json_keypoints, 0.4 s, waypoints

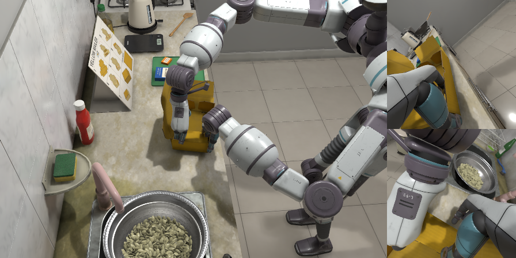R 775 61 1003, -5 -36 -93, 22 91 -36, 42, tips 21 15 153, 21 99 154, 8 54 93. L 671 68 939, 14 7 -99, -2 100 6, 31, tips 24 -22 153, 22 -90 154, 9 -55 79. Base. Camera 842 1146 2112, -7 -70 -71, -100 9 1
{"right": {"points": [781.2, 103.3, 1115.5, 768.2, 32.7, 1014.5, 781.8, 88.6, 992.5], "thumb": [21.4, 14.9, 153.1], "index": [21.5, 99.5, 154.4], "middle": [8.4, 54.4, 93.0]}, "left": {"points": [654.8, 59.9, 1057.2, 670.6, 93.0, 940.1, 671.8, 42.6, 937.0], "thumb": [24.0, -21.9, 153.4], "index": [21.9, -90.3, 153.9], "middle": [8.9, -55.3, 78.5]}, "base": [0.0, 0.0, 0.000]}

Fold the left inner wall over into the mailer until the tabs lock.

{"right": {"points": [784.1, 110.0, 1098.3, 769.5, 34.8, 1001.4, 781.9, 86.2, 977.1], "thumb": [21.4, 17.6, 153.1], "index": [21.5, 98.1, 154.3], "middle": [8.4, 54.4, 93.4]}, "left": {"points": [654.7, 61.3, 1053.8, 670.0, 85.6, 936.0, 670.9, 50.2, 934.1], "thumb": [28.0, -37.5, 151.3], "index": [22.0, -81.4, 152.9], "middle": [8.9, -55.4, 79.4]}}
